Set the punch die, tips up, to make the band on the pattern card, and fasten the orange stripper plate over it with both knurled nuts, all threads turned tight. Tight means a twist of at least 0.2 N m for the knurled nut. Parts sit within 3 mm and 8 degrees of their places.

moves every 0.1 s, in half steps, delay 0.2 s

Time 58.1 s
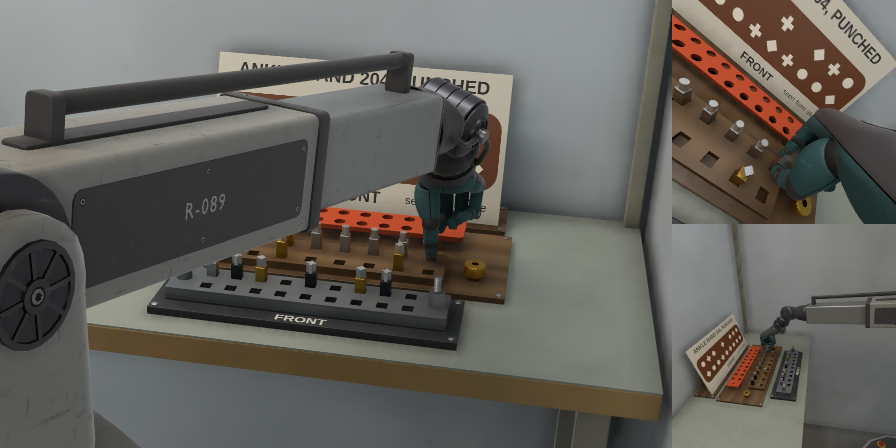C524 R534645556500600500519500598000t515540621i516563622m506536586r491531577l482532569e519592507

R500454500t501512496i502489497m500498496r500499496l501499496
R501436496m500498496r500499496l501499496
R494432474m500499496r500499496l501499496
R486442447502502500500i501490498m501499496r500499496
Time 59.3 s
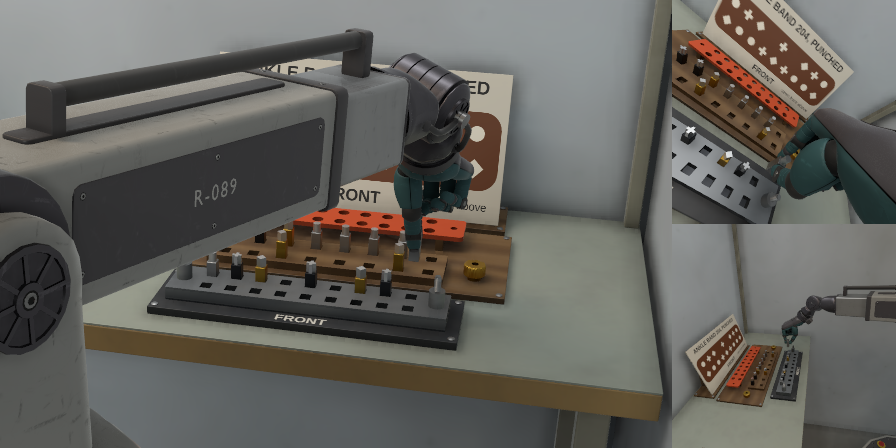C524 R526631528501600504523496597000t515540622i516562622m507533575r492529565l483531557e509581477

R500520500
hold
hold
hold
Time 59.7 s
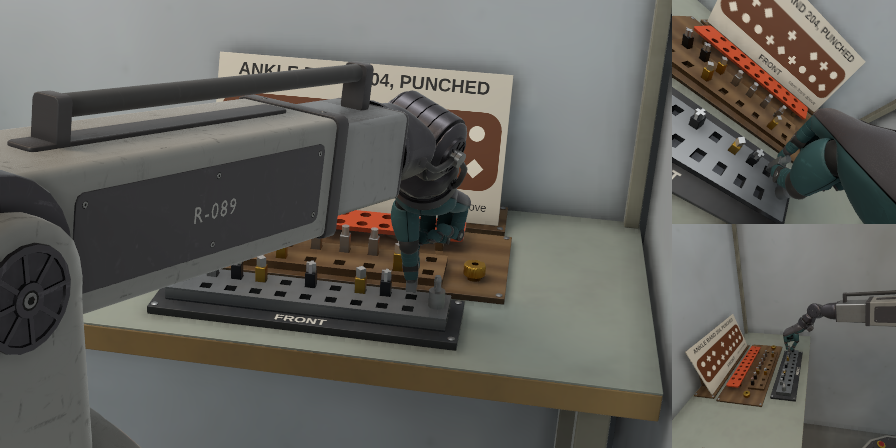C524 R526639528501600504523496597000t515540622i516562622m507532571r492529565l483531557e509587477

hold
R502500500
R502504500
R504508499
R502510499
R502510499
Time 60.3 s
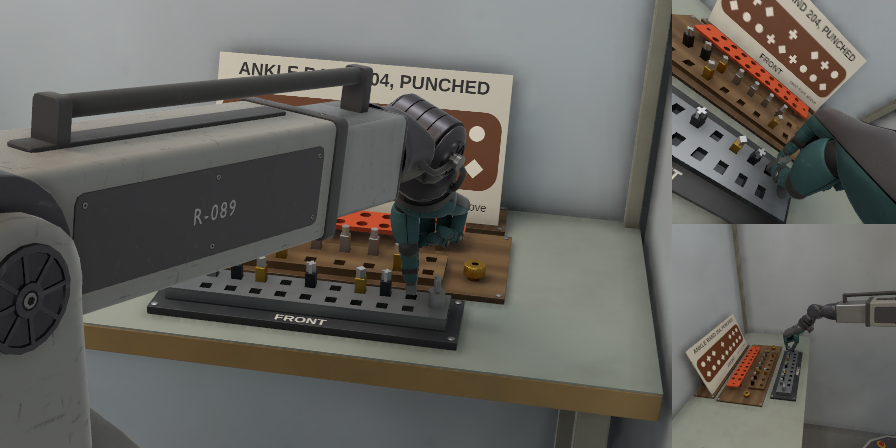C524 R526640527501600504523496597000t515540622i516562622m507532571r492529565l483531557e509587477

R502508500
R502508500
R502510500
R502510500
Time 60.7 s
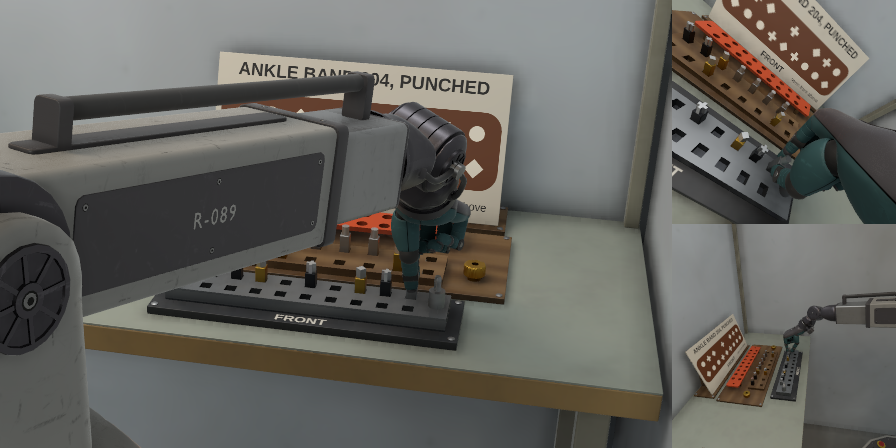C524 R526642527501600504523496597000t515540622i516562622m507532571r492529565l483531557e509589477

R502508500
R500508500
hold
R502502500
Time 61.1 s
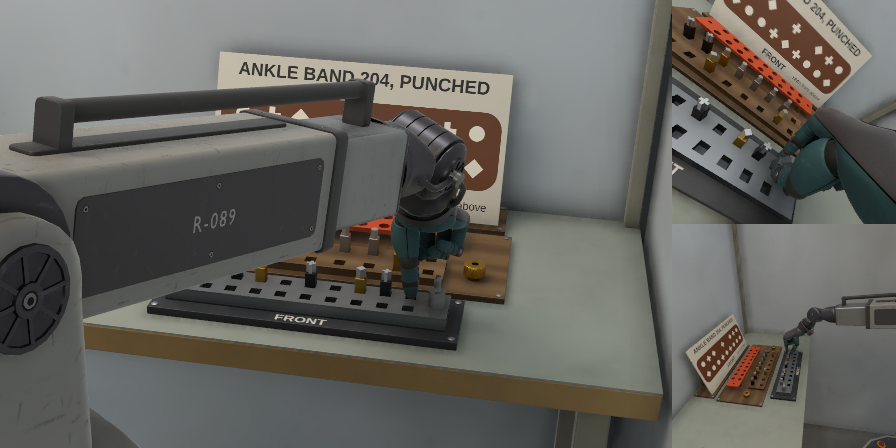C524 R526644527501600504523496597000t515540622i516562622m507532571r492529565l483531557e509591477

hold
hold
hold
hold
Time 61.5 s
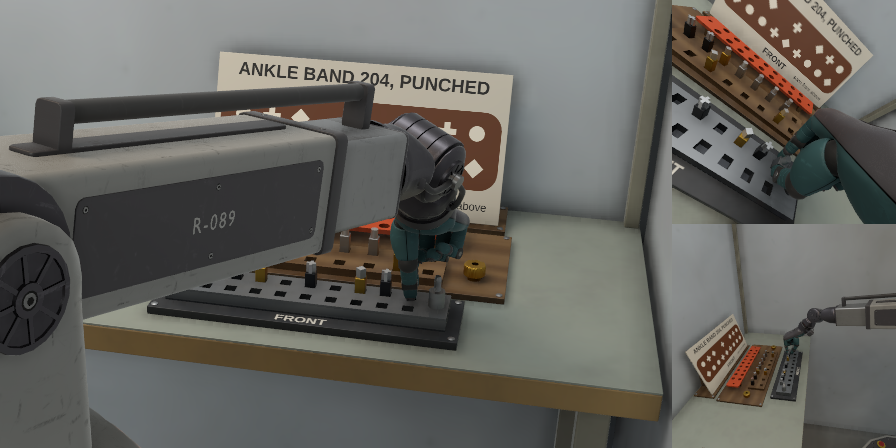C524 R526644527501600504523496597000t515540622i516562622m507532571r492529565l483531557e509591477

hold
hold
R500502500
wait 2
Rt501510496i501492498m500500499
Rt501504498i501497499r500500499l501500500
Rt500499500i500499500m500500501r500500501l501500500
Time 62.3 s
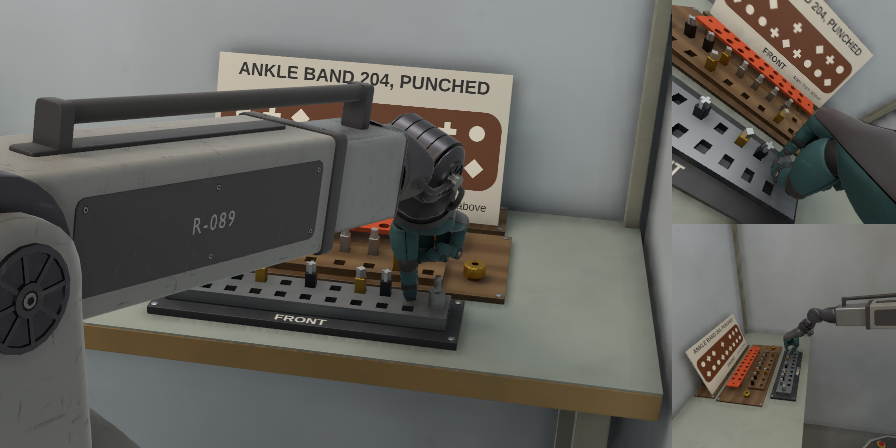C524 R526644527501600504523496597000t515540622i516562622m507532571r492529565l483531557e509591477

Ri499500500m500500501r499500500l500500501
Rt500499500i499500500r500500499l500500501
Rt500499500i500501500r500500499
Rt500498500i500502500
